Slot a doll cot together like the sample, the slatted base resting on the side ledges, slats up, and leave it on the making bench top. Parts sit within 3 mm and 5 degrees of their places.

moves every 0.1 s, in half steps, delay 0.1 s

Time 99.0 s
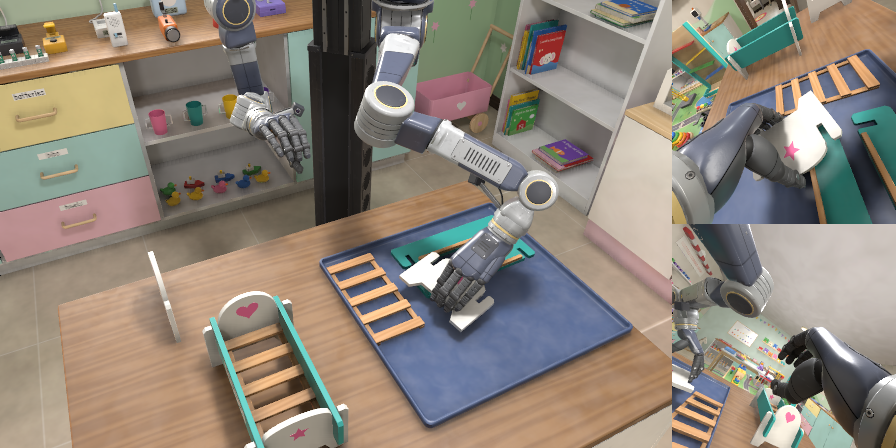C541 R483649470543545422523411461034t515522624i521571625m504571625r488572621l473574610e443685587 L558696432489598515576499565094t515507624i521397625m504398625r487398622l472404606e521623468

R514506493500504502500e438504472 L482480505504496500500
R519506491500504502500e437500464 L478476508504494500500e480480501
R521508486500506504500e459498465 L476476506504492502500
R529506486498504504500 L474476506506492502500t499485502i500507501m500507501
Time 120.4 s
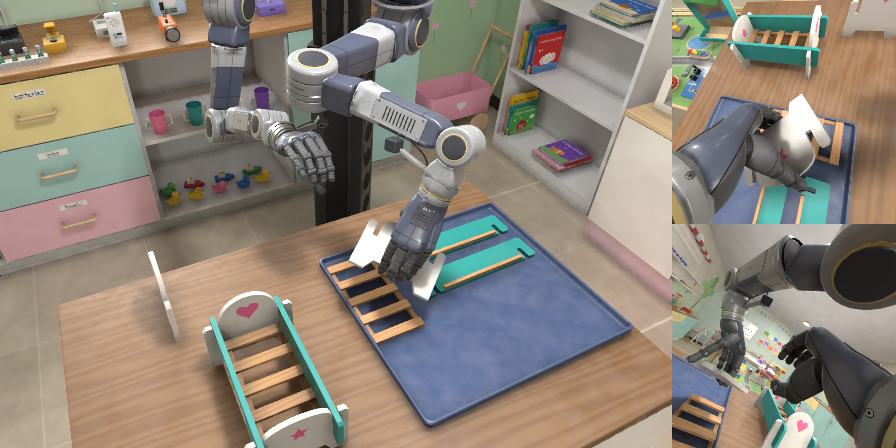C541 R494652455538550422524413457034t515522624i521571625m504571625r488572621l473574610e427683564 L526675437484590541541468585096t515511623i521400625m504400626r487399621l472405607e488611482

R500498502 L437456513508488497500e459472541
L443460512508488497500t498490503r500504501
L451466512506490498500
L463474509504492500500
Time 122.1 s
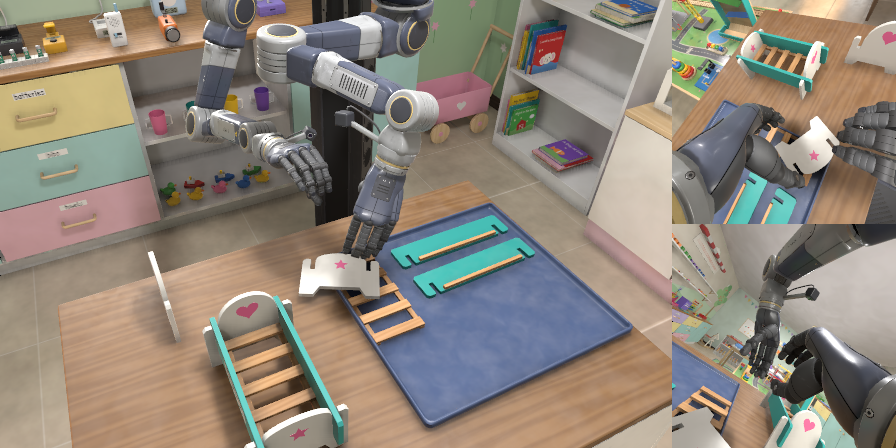C541 R492659454546551427531414460034t515522624i521571625m504571625r488572621l473574610e416680560 L510665439477591535523471593092t515506624i521400625m504399625r487399622l472401605e475606496

R469574482507470508500 L535536489470484504500e502516496
R469576482505468508500e441434456 L537546489468482504500e502528496
R473574482505468508500e446394416 L537556489468482504500e504540496
R475584484507462510500e460380397 L537562489468484502500e508548493
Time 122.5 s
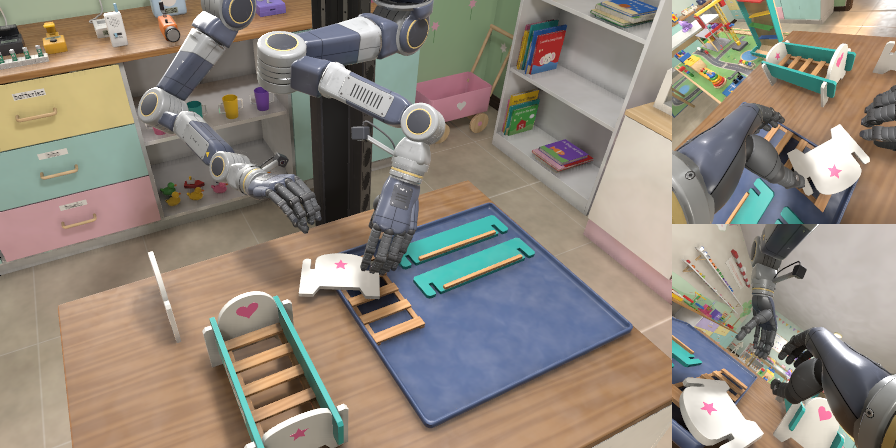C541 R487674451558554439542416466034t515522624i521571625m504571625r488572621l473574610e395664548 L517674435471595509512494599092t515507624i521400625m504399625r487399622l472401605e475610495

R462572473503470508500 L533566488472484502500e508552495
R479560483502476506500 L527566490476486502500e512552495
R489548493502482504500 L522556494480490503500
R492534497502488502500 L516542499486492503500
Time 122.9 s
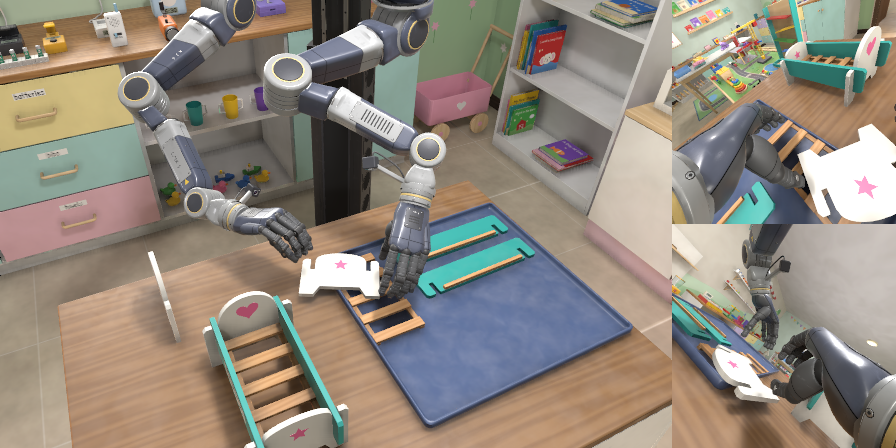C541 R481690447566559454554420474034t515522624i521571625m504571625r488572621l473574610e391646531 L523689431469594488501513599092t515507624i521400625m504399625r487399622l472401605e477621494

R496522500500494502500 L508526501492496501500
R500514502500498502500 L502514500
L498506500
hold
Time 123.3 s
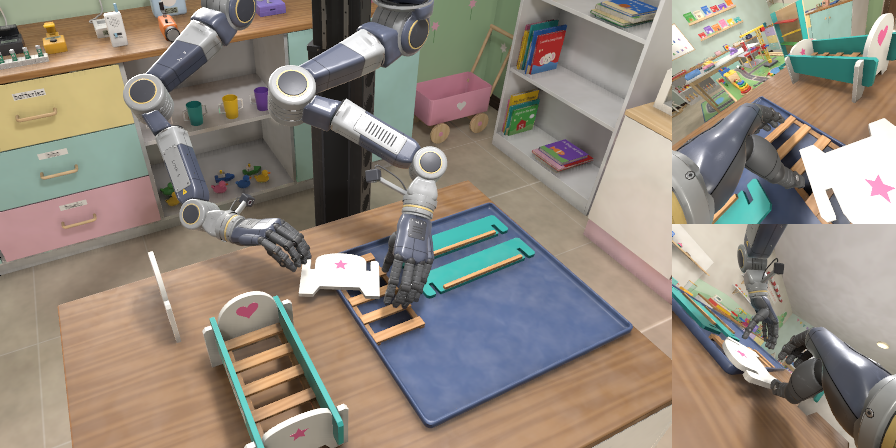C541 R480694447568560458556420476034t515522624i521571625m504571625r488572621l473574610e395646528 L525694431469593482499518598092t515507624i521400625m504399625r487399622l472401605e478627494

hold
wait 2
R500506502 L500504502
R500512502 L500512502
R500520502 L500520502
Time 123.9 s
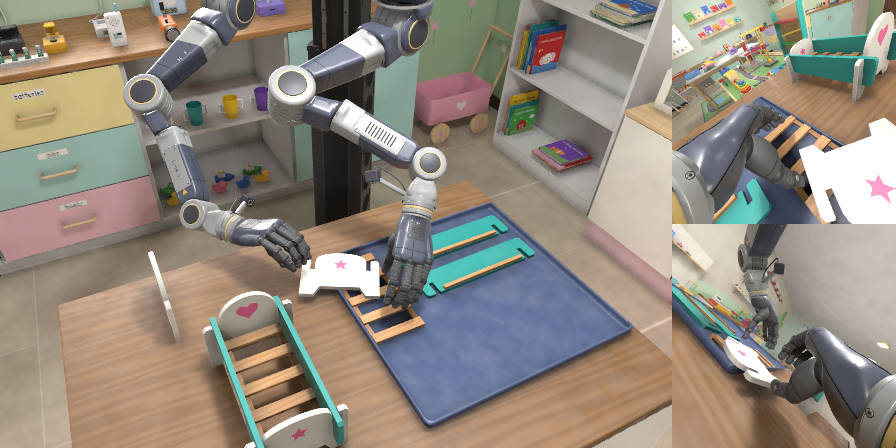C541 R480695447567560457556421476034t515522624i521571625m504571625r488572621l473574610e395646528 L525694431469593482499518598092t515507624i521400625m504399625r487399622l472401605e478627494

R502526500 L500524502e504508498
R502524502 L500520502
R502516502500502500500 L502514502
R506508502
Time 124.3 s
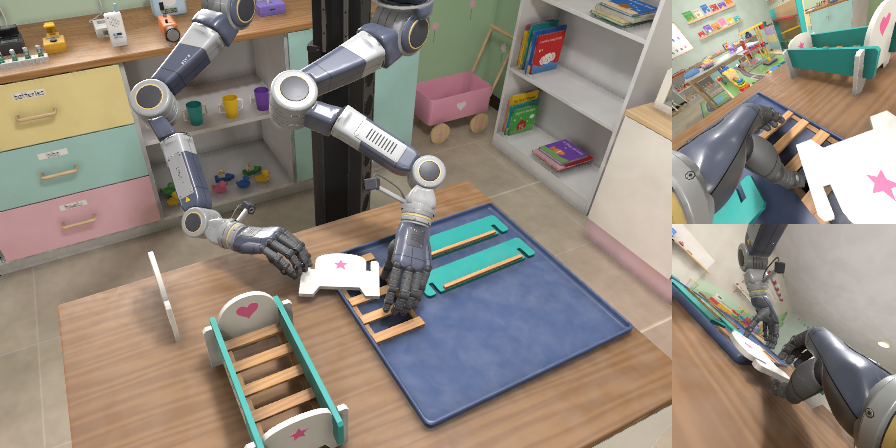C541 R480700446568560458556421476034t515522624i521571625m504571625r488572621l473574610e398649528 L525699431469593482499518598092t515507624i521400625m504399625r487399622l472401605e479629494

R510502501
R516498501
R520498503
R518498503
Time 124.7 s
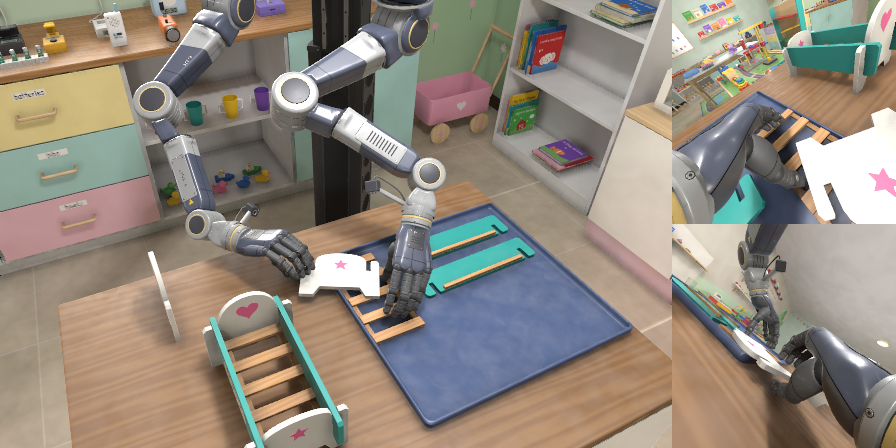C541 R482701446567560457555421475034t515522624i521571625m504571625r488572621l473574610e400650528 L525700431469593482499518598092t515507624i521400625m504399625r487399622l472401605e479630494

R514498501
hold
R502500502
hold
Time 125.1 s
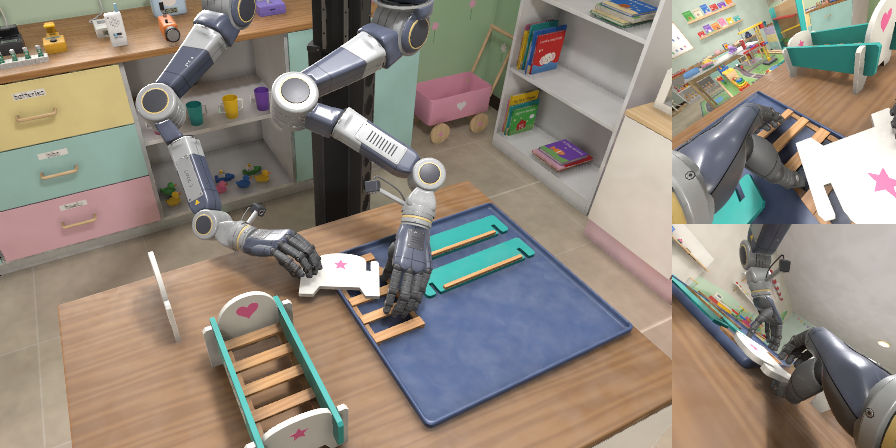C541 R485701446567560457555421475034t515522624i521571625m504571625r488572621l473574610e401651527 L525700431469593482499518598092t515507624i521400625m504399625r487399622l472401605e479630494

hold
R502496502
R504494502
R504486504496500502500
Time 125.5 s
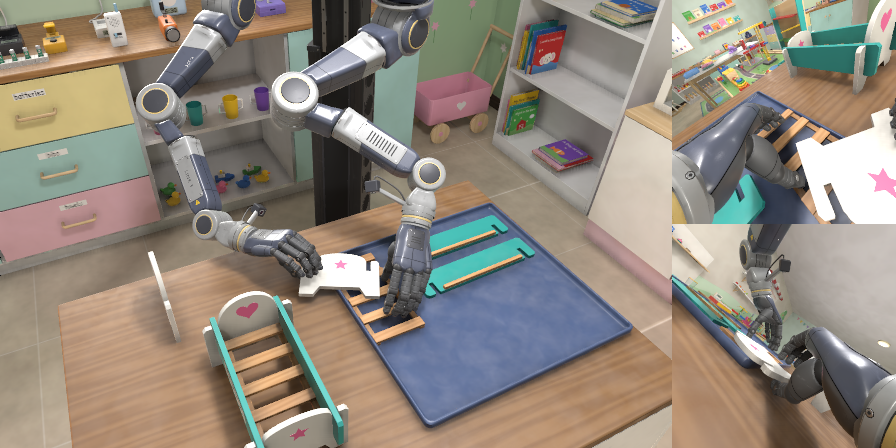C541 R486701446567560457555421475035t515522624i521571625m504571625r488572621l473574610e401651527 L525700431469593482499518598092t515507624i521400625m504399625r487399622l472401605e479630494

R506478506492502505500
R508468505487502509500t500501501
R511460507483502511500
R515456507481504511500
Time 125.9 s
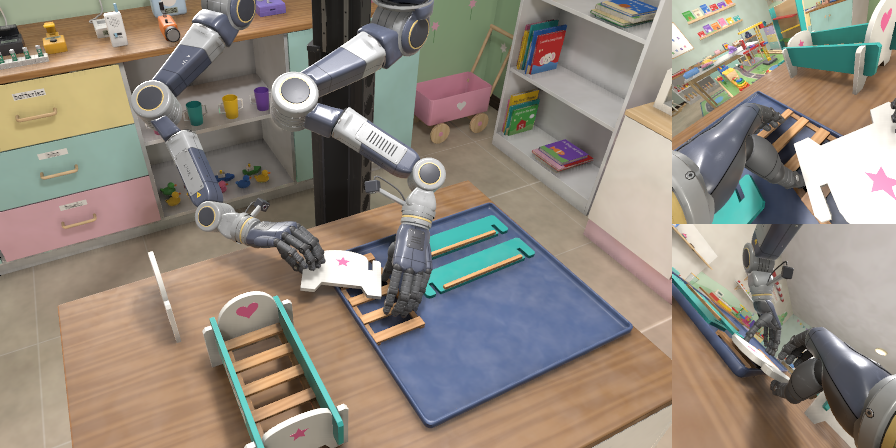C541 R487696446564560452559422480035t515521624i521571625m504571625r488572621l473574610e399650528 L525700431469593482499518598092t515507624i521400625m504399625r487399622l472401605e479630494

R517456507479504514500t500502500
R519458509479504514500e488494505
R521458507479504514500
R525460506479504514500
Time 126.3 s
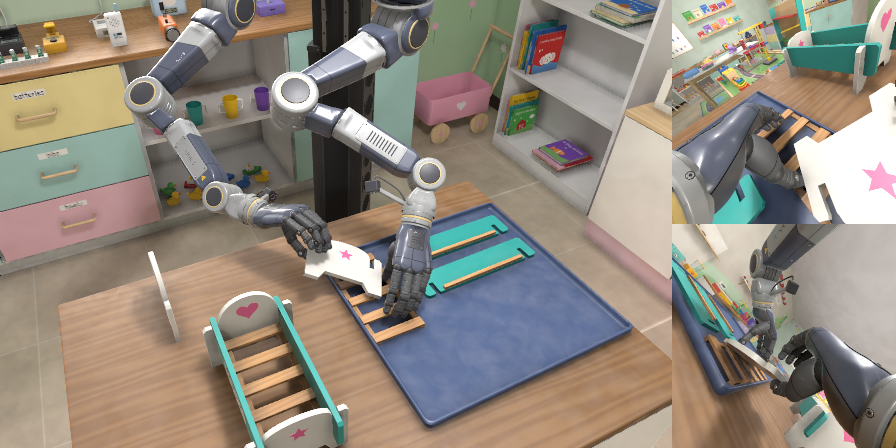C541 R490687447556558441566426490034t515522625i521571625m504571625r488572621l473574610e395649530 L525700431469593482499518598092t514507624i521400625m504399625r487399622l472401605e479630494

R529464506479504514500 Lt501500500
R531468506481504511500t500501499 Lt501500501
R533472508483504511500
R532482506487504509500 Lt502500500
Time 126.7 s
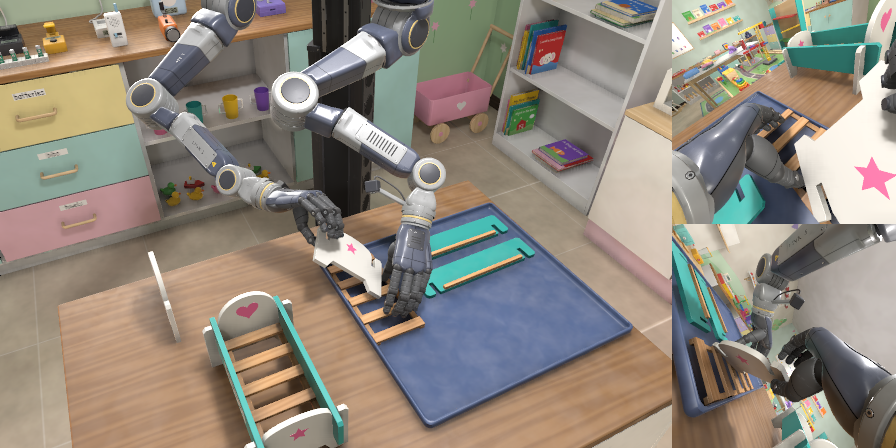C541 R496679447548554431573432498034t515523624i521571625m504571625r488572621l473574610e395650531 L525700431469593482499518598092t514507624i521400625m504399625r487399622l472401605e479630494

R530494504490502505500 Lt502500500
R526504504494500502500
R520510503
R514512503
